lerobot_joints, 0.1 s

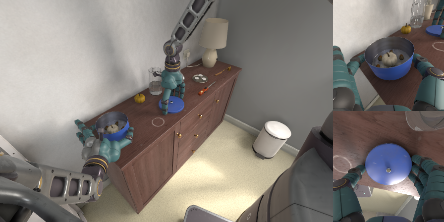R joints 45 54 7 88 138 -31 -94, 586 -614 26, 0 -1 -100, -4 -100 1, 165, tips 0 -97 231, 37 89 234, 0 96 234, -37 90 234. L joints 1 93 0 77 -65 -53 81, 784 -261 41, 44 -86 -26, -90 -42 -15, 157, tips 0 97 232, 37 -158 213, 0 -89 235, -37 -158 213. Torso joints 212. Camera 312 138 661, 28 -69 -67, -92 -38 0
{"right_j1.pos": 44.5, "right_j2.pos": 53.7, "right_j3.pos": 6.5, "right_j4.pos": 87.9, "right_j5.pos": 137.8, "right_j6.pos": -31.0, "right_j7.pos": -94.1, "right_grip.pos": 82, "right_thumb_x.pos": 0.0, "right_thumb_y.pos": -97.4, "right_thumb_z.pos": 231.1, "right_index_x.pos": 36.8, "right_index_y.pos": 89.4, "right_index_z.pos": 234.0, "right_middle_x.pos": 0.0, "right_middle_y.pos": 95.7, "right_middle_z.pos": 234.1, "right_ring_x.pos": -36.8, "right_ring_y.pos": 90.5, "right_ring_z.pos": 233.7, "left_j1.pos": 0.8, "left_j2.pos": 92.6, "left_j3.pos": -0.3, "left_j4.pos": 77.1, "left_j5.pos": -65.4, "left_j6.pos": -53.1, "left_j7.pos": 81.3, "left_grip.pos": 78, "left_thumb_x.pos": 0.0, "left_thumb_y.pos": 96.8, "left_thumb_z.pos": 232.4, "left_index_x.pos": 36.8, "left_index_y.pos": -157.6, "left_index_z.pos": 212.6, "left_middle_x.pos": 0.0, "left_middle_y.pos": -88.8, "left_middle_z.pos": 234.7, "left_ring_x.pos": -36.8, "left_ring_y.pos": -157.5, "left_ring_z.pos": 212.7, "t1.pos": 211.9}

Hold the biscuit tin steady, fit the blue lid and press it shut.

{"right_j1.pos": 44.6, "right_j2.pos": 54.1, "right_j3.pos": 6.4, "right_j4.pos": 87.8, "right_j5.pos": 137.7, "right_j6.pos": -30.7, "right_j7.pos": -94.0, "right_grip.pos": 80, "right_thumb_x.pos": 0.0, "right_thumb_y.pos": -95.4, "right_thumb_z.pos": 232.1, "right_index_x.pos": 36.9, "right_index_y.pos": 89.4, "right_index_z.pos": 235.0, "right_middle_x.pos": 0.0, "right_middle_y.pos": 92.7, "right_middle_z.pos": 235.1, "right_ring_x.pos": -36.9, "right_ring_y.pos": 89.5, "right_ring_z.pos": 234.7, "left_j1.pos": 0.8, "left_j2.pos": 92.7, "left_j3.pos": -0.3, "left_j4.pos": 77.1, "left_j5.pos": -65.4, "left_j6.pos": -53.1, "left_j7.pos": 81.1, "left_grip.pos": 70, "left_thumb_x.pos": 0.0, "left_thumb_y.pos": 85.8, "left_thumb_z.pos": 233.4, "left_index_x.pos": 36.9, "left_index_y.pos": -147.6, "left_index_z.pos": 220.6, "left_middle_x.pos": 0.0, "left_middle_y.pos": -73.8, "left_middle_z.pos": 235.7, "left_ring_x.pos": -36.9, "left_ring_y.pos": -147.6, "left_ring_z.pos": 220.7, "t1.pos": 211.6}
